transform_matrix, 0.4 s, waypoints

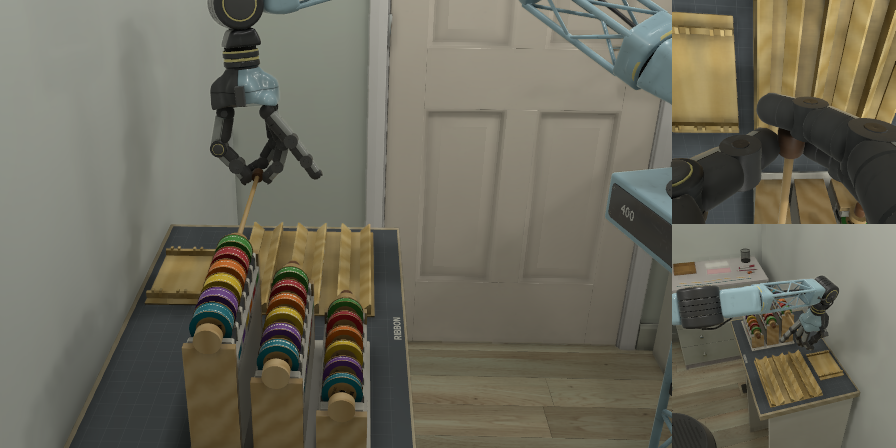R 698 -363 187, -4 18 -98, -97 24 9, 14, tips 0 -15 174, 30 -9 171, 0 22 179, -30 106 171. Base. Camera 854 929 727, -20 -87 -44, -97 22 0
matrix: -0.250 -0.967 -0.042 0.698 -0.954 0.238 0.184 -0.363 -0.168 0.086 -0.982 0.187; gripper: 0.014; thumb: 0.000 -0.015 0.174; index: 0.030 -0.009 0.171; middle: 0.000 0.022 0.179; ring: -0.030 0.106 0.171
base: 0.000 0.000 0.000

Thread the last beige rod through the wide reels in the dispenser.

matrix: -0.249 -0.968 -0.041 0.699 -0.953 0.238 0.186 -0.359 -0.170 0.085 -0.982 0.186; gripper: 0.000; thumb: 0.000 0.000 0.168; middle: 0.000 -0.001 0.170; ring: -0.030 0.106 0.172
